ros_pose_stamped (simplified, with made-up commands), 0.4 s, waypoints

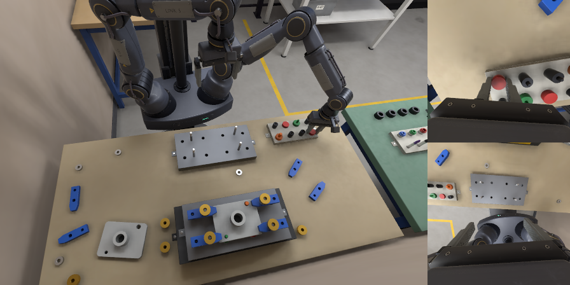R 305 49 361, 0 0 -100, 0 -100 0, 110. L 437 505 34, 0 0 -100, -40 -92 0, 31. Base. Camera 769 -155 833, -45 21 -87, 34 94 6
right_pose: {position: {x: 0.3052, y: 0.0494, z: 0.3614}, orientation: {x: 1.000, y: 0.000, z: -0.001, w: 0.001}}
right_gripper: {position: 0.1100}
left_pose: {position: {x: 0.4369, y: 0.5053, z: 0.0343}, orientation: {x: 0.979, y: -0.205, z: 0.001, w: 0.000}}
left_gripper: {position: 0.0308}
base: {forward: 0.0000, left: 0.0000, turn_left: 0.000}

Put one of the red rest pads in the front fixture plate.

right_pose: {position: {x: 0.3157, y: 0.0340, z: 0.3638}, orientation: {x: 1.000, y: 0.000, z: -0.002, w: 0.001}}
right_gripper: {position: 0.0700}
left_pose: {position: {x: 0.4367, y: 0.5039, z: 0.0540}, orientation: {x: 0.979, y: -0.205, z: 0.000, w: 0.001}}
left_gripper: {position: 0.0004}
base: {forward: 0.0001, left: -0.0001, turn_left: 0.001}
